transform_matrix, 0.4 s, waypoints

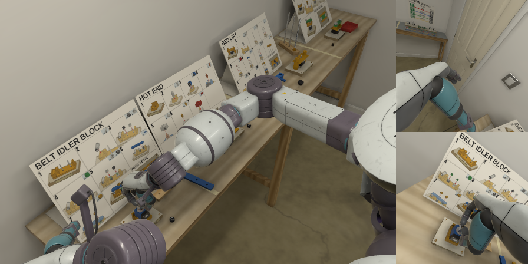R 757 -35 85, 0 1 -100, 96 -27 0, 0, tips 19 46 132, 29 69 135, 8 55 79. L 697 344 424, 66 -44 -61, -42 -89 19, 119, tips 21 14 152, 30 -130 154, 6 -130 154. Base. Camera 294 543 1017, 31 -69 -65, -91 -41 0
right matrix: 0.274 0.962 0.000 0.757 0.962 -0.274 0.005 -0.035 0.005 -0.001 -1.000 0.085; gripper: 0.000; thumb: 0.019 0.046 0.132; index: 0.029 0.069 0.135; middle: 0.008 0.055 0.079
left matrix: 0.630 -0.416 0.656 0.697 -0.130 -0.889 -0.439 0.344 0.766 0.192 -0.614 0.424; gripper: 0.119; thumb: 0.021 0.014 0.152; index: 0.030 -0.130 0.154; middle: 0.006 -0.130 0.154
base: 0.000 0.000 0.000

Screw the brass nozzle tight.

right matrix: 0.284 0.959 -0.006 0.757 0.959 -0.284 -0.001 -0.037 -0.003 -0.005 -1.000 0.081; thumb: 0.026 0.060 0.125; index: 0.030 0.055 0.127
left matrix: 0.630 -0.417 0.656 0.697 -0.130 -0.889 -0.439 0.343 0.766 0.191 -0.614 0.424
